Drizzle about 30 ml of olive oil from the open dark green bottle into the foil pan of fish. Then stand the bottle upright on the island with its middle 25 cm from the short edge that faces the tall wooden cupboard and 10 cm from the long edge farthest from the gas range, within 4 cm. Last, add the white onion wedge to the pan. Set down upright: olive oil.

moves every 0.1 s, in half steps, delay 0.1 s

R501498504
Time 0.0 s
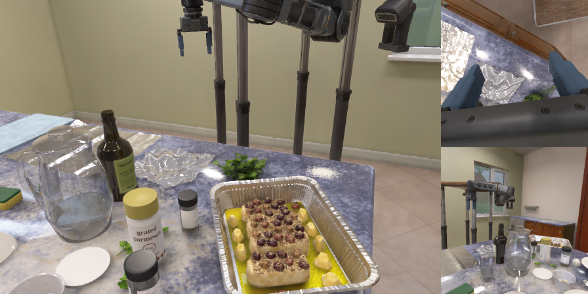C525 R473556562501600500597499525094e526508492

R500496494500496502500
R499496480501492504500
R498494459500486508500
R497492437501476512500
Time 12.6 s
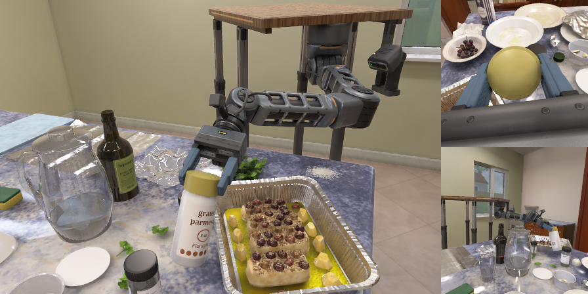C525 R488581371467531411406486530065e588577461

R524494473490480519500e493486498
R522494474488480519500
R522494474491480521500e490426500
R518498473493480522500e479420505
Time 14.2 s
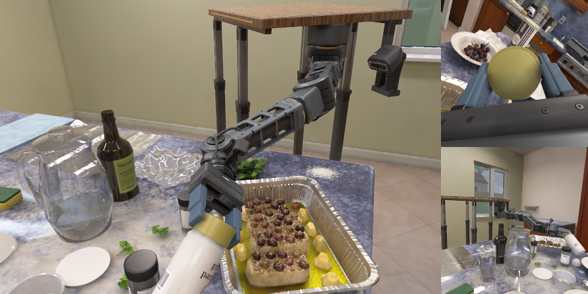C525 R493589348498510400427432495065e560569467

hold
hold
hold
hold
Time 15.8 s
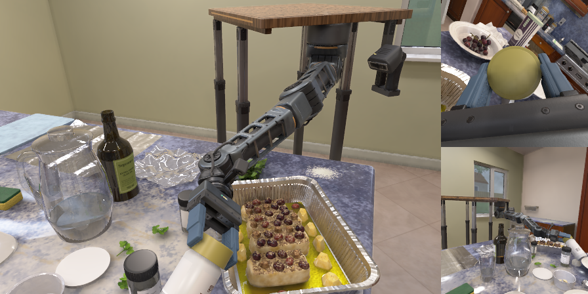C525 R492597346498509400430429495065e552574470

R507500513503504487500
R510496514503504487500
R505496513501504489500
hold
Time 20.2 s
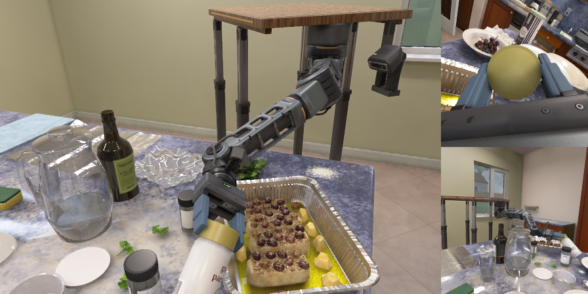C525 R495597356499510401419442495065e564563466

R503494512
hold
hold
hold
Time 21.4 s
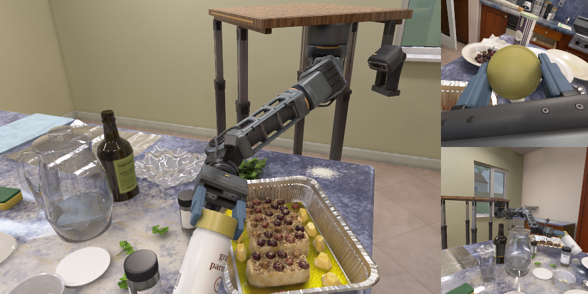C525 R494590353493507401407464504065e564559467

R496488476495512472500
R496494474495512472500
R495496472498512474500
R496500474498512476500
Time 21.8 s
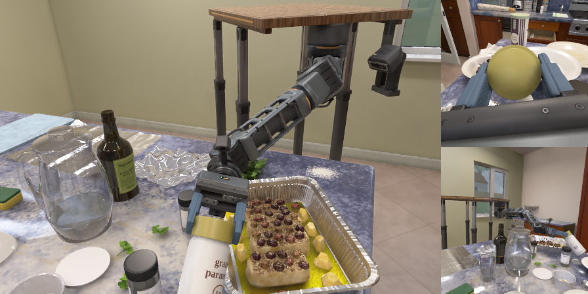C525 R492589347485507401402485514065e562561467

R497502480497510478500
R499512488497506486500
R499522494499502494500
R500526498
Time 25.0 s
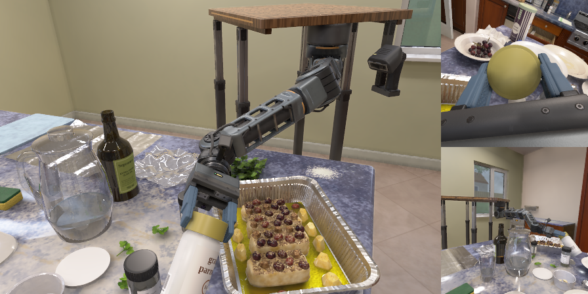C525 R490592353494515401415448497065e562564467

R503504497504490532500
R502506500504488532500
R504508499506488532500
R502506500506490532500
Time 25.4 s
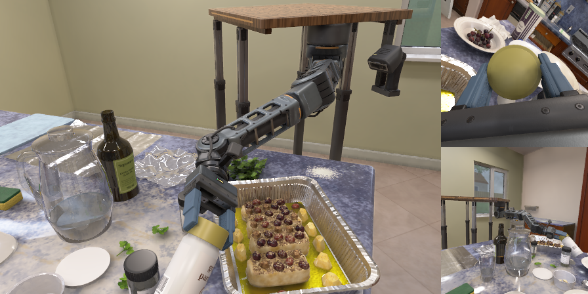C525 R490595353499519402430429487065e559567468

R503504497505492528500
R502506500503494522500
R500510500501496514500
R499514502500496506500
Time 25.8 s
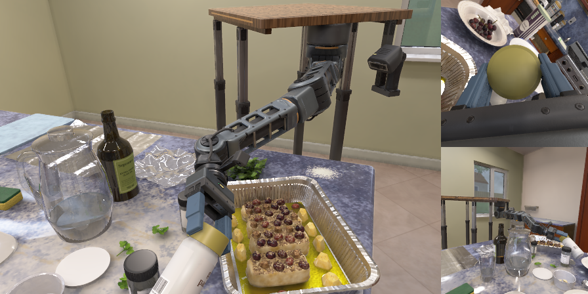C525 R490597352500522402444419482065e557570468

R497516503499498502500
R497514503
R504506507501502496500
R507500513502502493500
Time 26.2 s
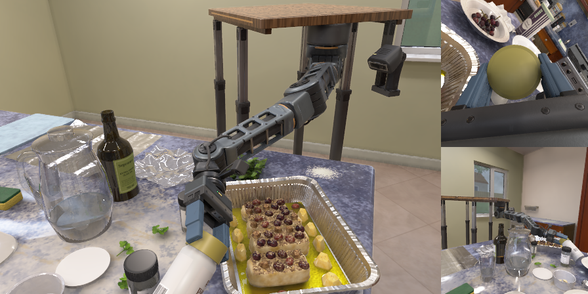C525 R490601352501522402444419482065e556572469

R513490517503502489500
R512486522503504487500
R516484521505504486500
R514486521505504486500
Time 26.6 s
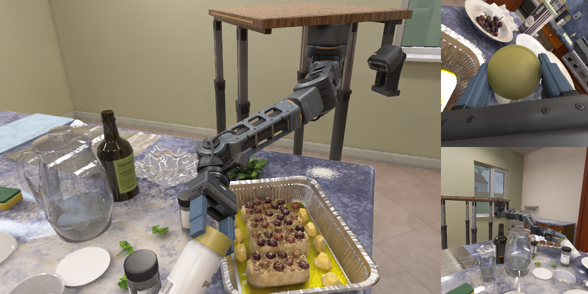C525 R493600356500524403436425481065e563567466

R513486519503502487500
R510488516501502489500
R507490511502502493500
hold
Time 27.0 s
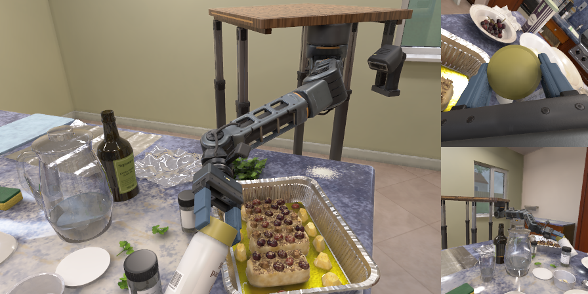C525 R495598359501527404430431481065e567563465

hold
hold
R500496502
hold
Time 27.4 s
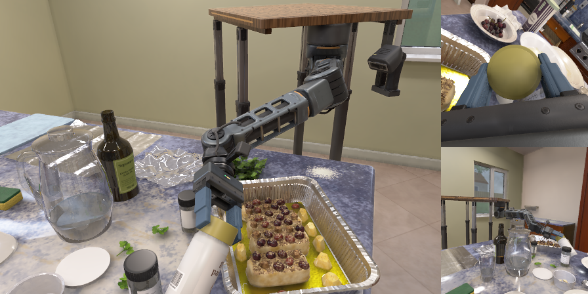C525 R495598359501527404430431480065e567563465

R500494502500500498500
R498490499499502494500
R492486494497506488500
R487482489495510481500
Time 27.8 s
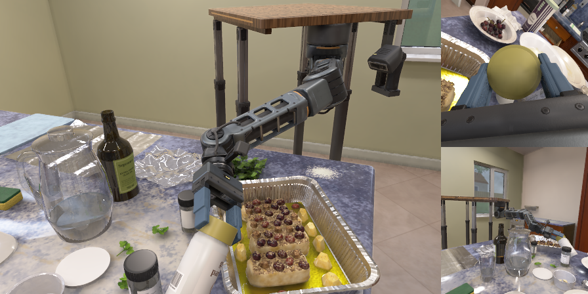C525 R494597358500526403426435482065e566563466

R484476485494512475500e477492508
R482474486493514473500e477490508
R484474485495516470500
R488482486497518470500
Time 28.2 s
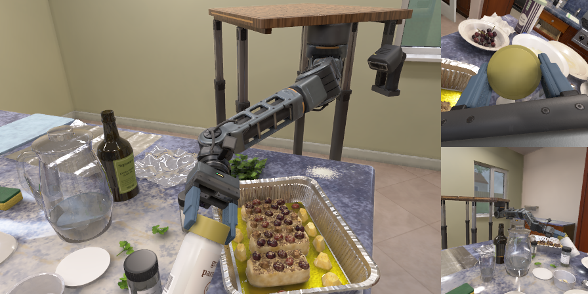C525 R490593354495523403413451493065e561562467

R495486487497520472500
R496488491499520471500
R496488491499520471500
R496488491499520471500
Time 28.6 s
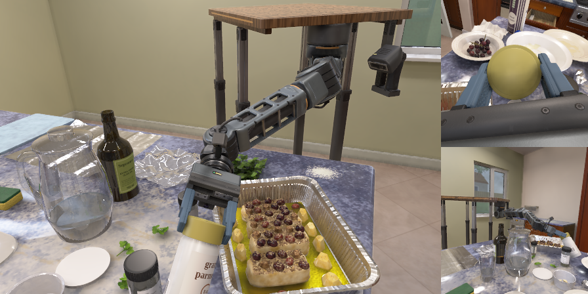C525 R488591351485524404404472508065e562560467

R498488490499520471500
R496488491499522471500
R496494491499522471500
R496500491499520473500
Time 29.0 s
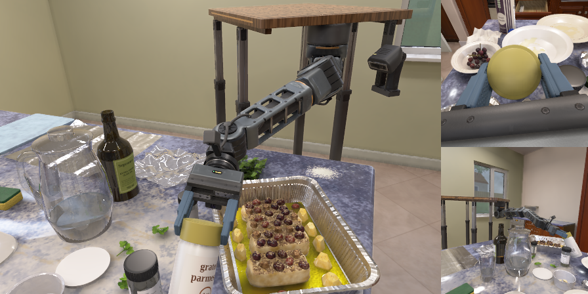C525 R487590348475528407403494524065e563558467

R493506496502520477500
R492514500505518480500
R492514508509514485500
R489504521514508490500
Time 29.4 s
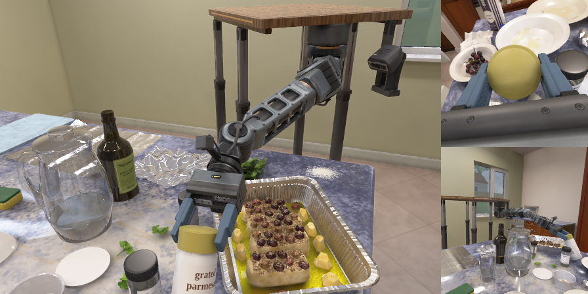C525 R485594348468536412407507537065e562560467

R487494532517502494500
R486492534517500496500
R486492534516500496500
R486492534516500496500
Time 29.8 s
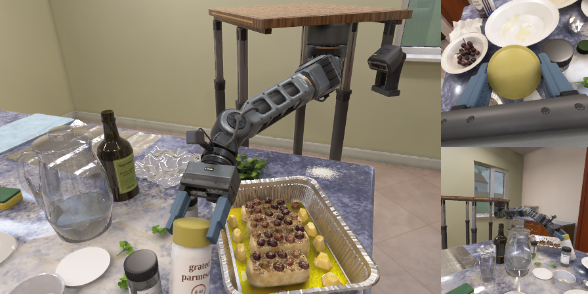C525 R482593354469548418408506538065e561555468

R487494532516500496500
R490494527514500499500
R493494520510500500500
R497496513506500499500
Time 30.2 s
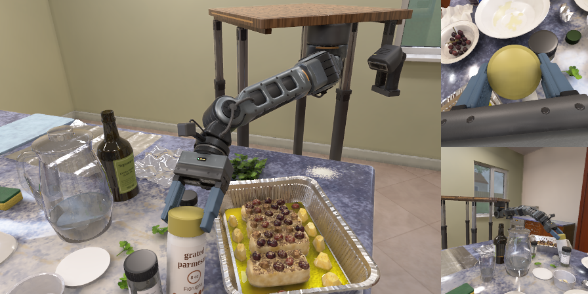C525 R480593360470557423408504539065e560554469

hold
hold
hold
hold
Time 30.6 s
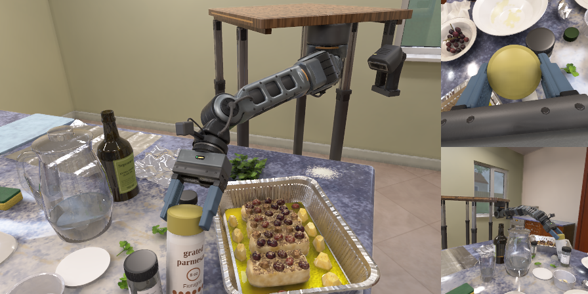C525 R479593360470558424408504539065e560554469

R500494502
hold
R498496509502502500500
R496496517506504499500
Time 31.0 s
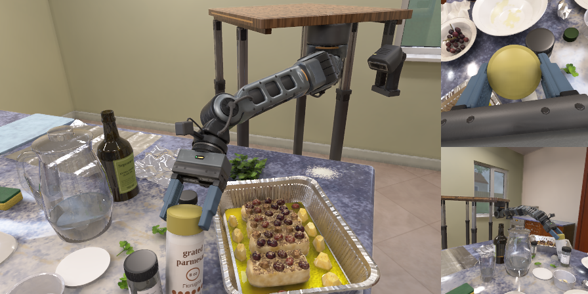C525 R479593361470558425408504539065e560554469

R494496524510506498500
R490496527512508497500
R490498527511508495500
R491498529511506495500
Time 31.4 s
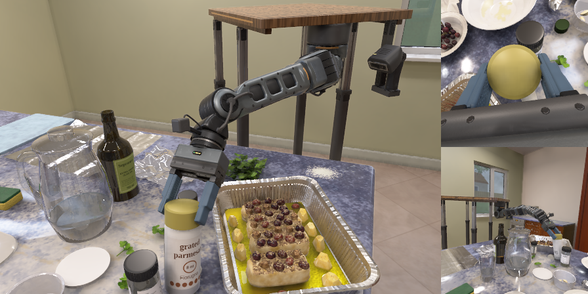C525 R477593365468565431410503544065e560553469

R489496532512506497500
R489496532510506498500
R491498529510504498500
R491498529510504498500
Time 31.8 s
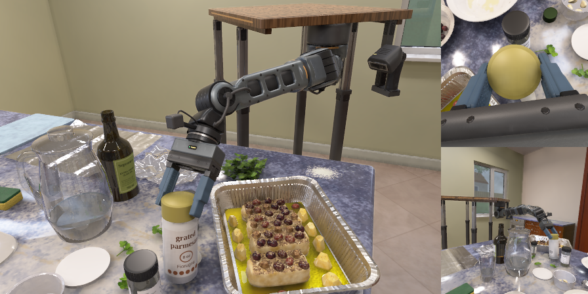C525 R475594372467571438412501548065e560551469

R484494525506508499500
R476486518502510500500
R465484517500512500500
R457488517500512500500
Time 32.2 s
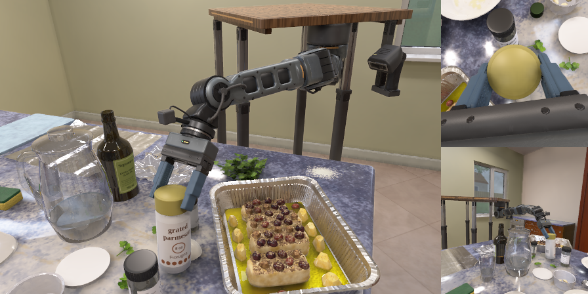C525 R469592376463573442416501555065e557552471

R454494524502510500500
R456500530506508499500
R464502528505506497500
R470504522503504497500
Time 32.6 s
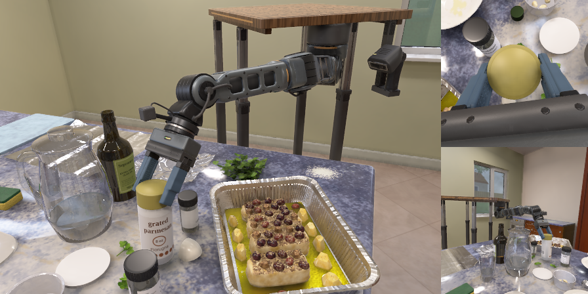C525 R459593381461576448420500560065e547555475

R483500515502502500500
hold
hold
hold
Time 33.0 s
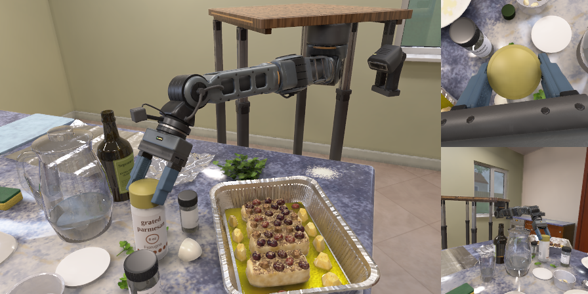C525 R457594383461576449421500561065e544556476

hold
hold
hold
R503496503501500498500
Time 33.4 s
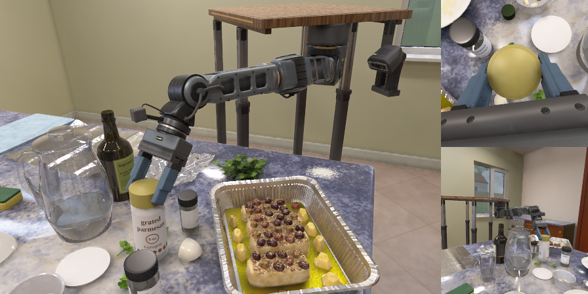C525 R457594383461576449421500561065e544556476

R503502505503500497500
R502506508505500497500
R503508505
R501508506501500498500
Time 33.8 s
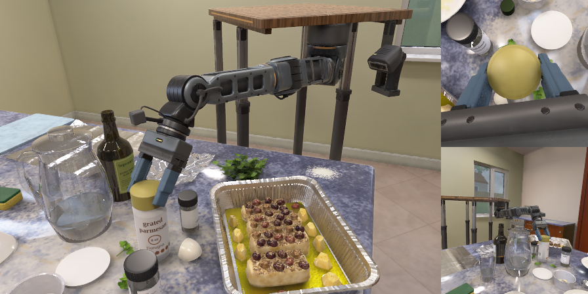C525 R457596383462579451421500561065e540558478

R503506503
R499506504
R502502501
R503494503
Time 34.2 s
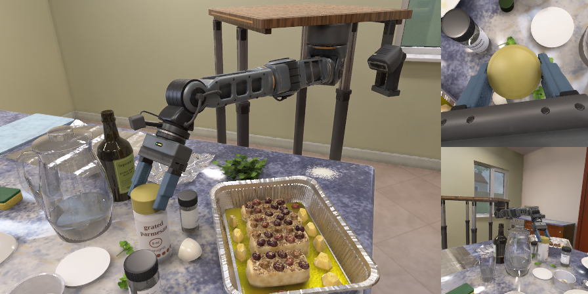C525 R457597383463579451421500561065e539558479

hold
hold
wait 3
R500496502500500502515
R500498502
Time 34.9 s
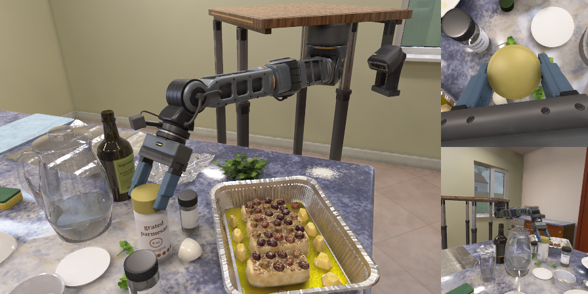C525 R457597383463579451421500561065e540558478

hold
hold
hold
hold
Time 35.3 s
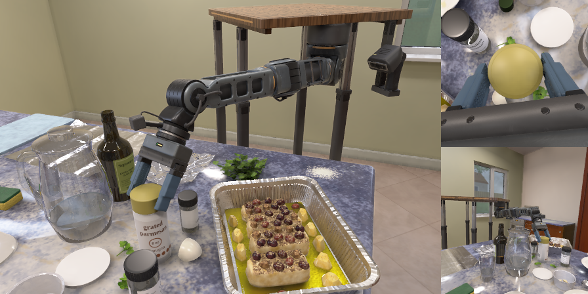C525 R457598383462579452421500561080e540559478

hold
hold
R507484511500500498500
R513472519501500498500
R524462529505500497500
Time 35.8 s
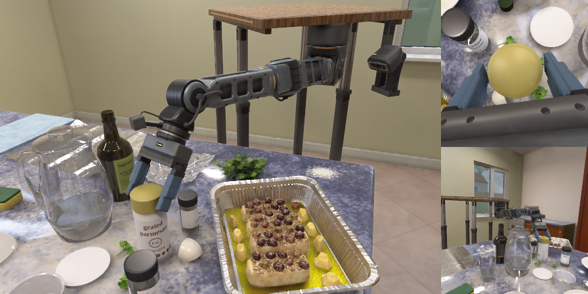C525 R458596384463579452421500561080e544555476

R530462538511500493495
R536478547517500487500
R540502552524500482495
R542522551528500479500
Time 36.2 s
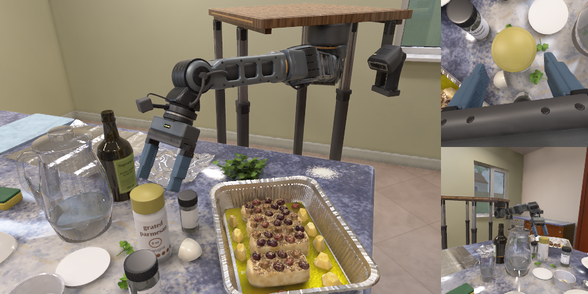C525 R465591393469586460420500561079e552548474

R540530552528500481495
R536534547526500481500
R533534539523500484497
R522528532517500487500
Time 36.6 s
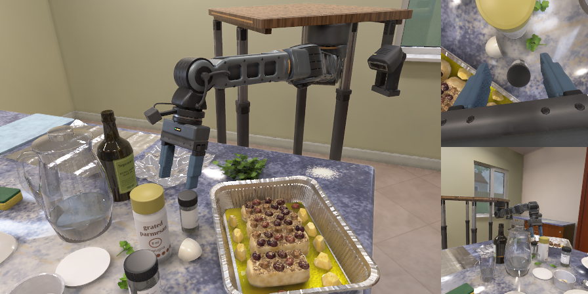C525 R473598402483596478420500561067e552550473

R518516522510500491500
R508506515505500497500
hold
hold
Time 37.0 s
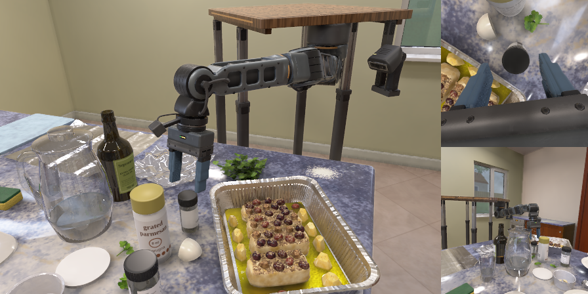C525 R476602406488598485420499560067e552551473

hold
R500506502500500500495
R500518502
R500528502500500500495
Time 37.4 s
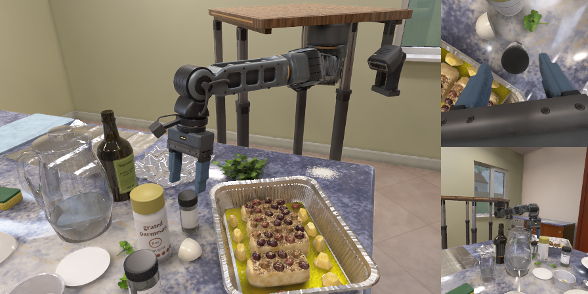C525 R476604406488598485420499560067e552552473

R501534504
R499534502
R498528499
R498520499
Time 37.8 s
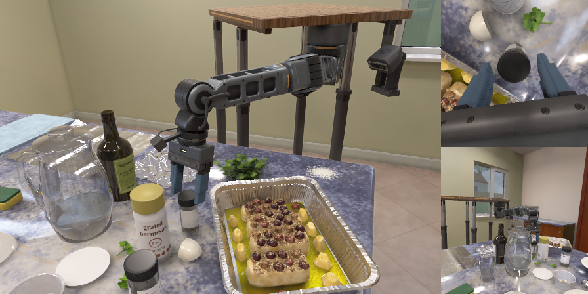C525 R475612406488598485420499560062e552556472

R500516500
R500508502498500500497
hold
hold
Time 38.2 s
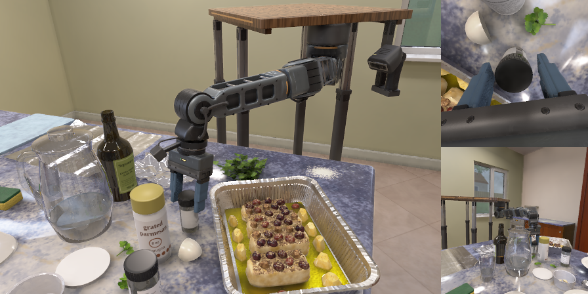C525 R475615406488598485420499560062e552557471

hold
hold
hold
R500496502500500500496
hold
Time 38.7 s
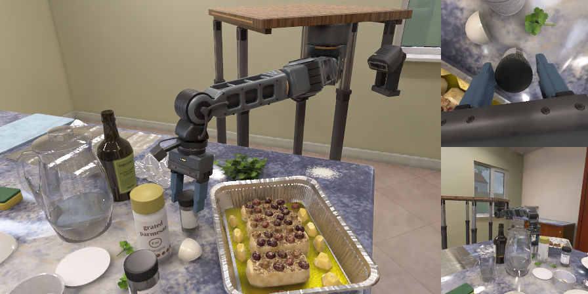C525 R475615406488598485420499560055e552557472

R500496502500500500496
hold
R501496504500500500496
hold
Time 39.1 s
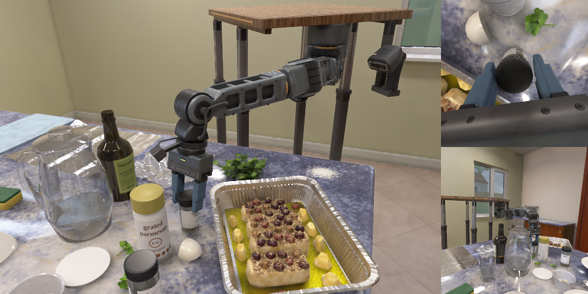C525 R475615406488598485420499560047e552558472

R502494501500500500496
hold
R500496502500500500496
hold
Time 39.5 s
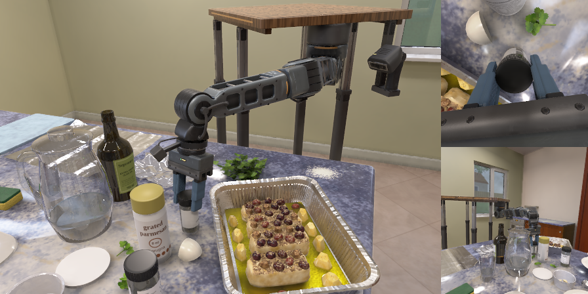C525 R475615405488598485420499560045e552558472

R501496504500500500496
R501494504500500500505
hold
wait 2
R502482500498500500500
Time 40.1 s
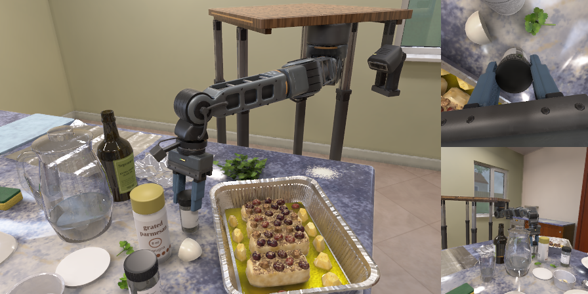C525 R475615406488598485420499560044e552558472

R503466497496500501500
R508450492495498503500
R512444481491496506500
R522452457488494509500
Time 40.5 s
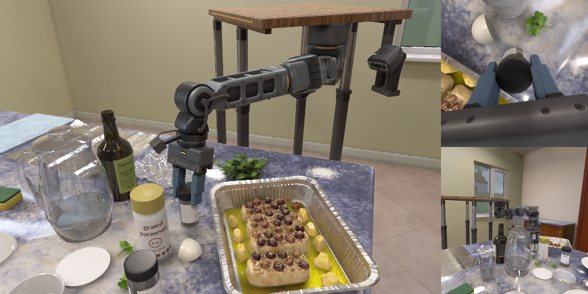C525 R476608404486597482420500559044e554553472

R530468437484492510500
R530482424481490513500
R524492422479492514500
R513502427479494514500
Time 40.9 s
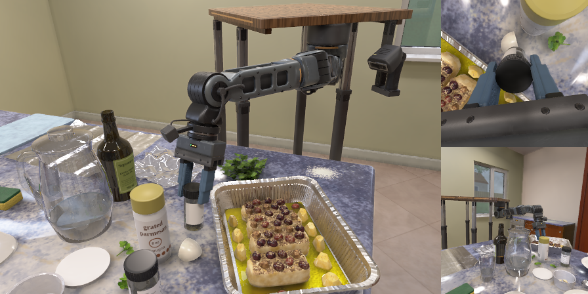C525 R481603389480593469416500554044e558553470

R504508435479494514500
R500508452482496511500
R501506471487498507500
R500502485
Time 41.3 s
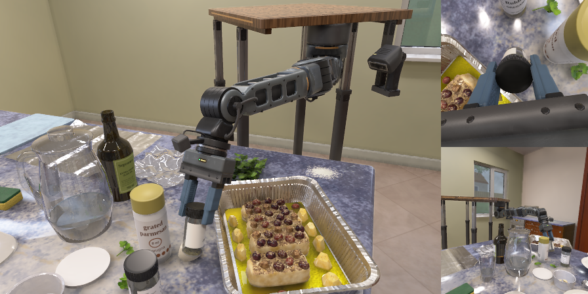C525 R482605376473586456414500552044e558558469

hold
hold
hold
hold
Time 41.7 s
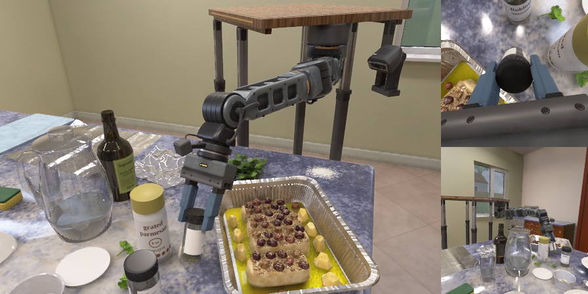C525 R482605375472585455414500551044e558558469

hold
R499508502
R496520501
R493528504
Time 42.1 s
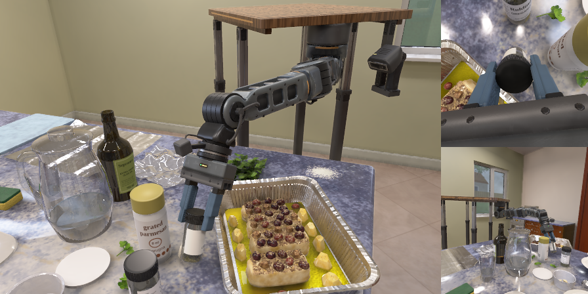C525 R482607374472585455414500551044e557560469

R494530508
R492518518503502497500
R493504529509504494500
R492496535511504493500
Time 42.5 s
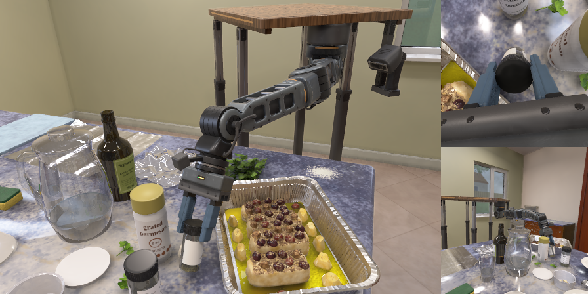C525 R480613377473586457415500552044e556562469

R495496536511504493500
R493496537509504494500
R493496537509504496500
R494496534511502495500
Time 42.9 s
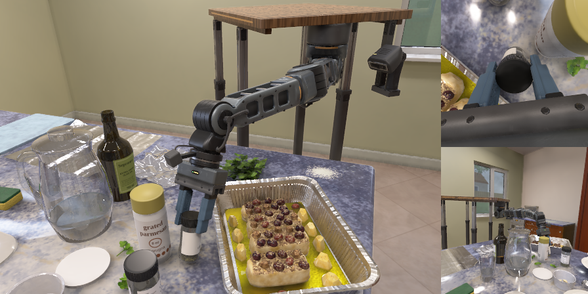C525 R478613384477590464416500555044e555560470

R494496534511502493500
R492496535511504493500
R492496535509504494500
R494496533509504494500
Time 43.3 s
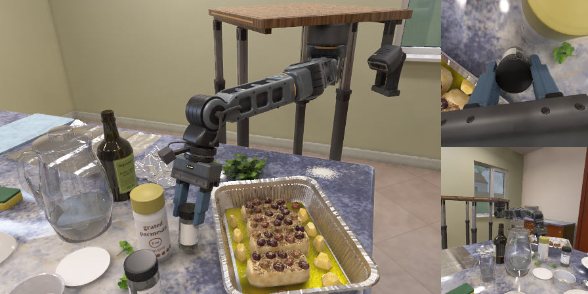C525 R477613391480594472418499557044e552559471

R497496528507502496500
R498496517
R500496508502500500500
hold
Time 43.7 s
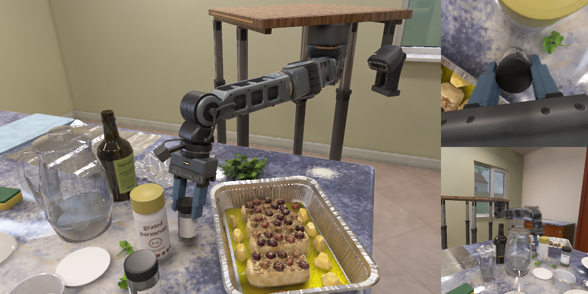C525 R476613396482595476418499558044e551559472

hold
hold
hold
hold
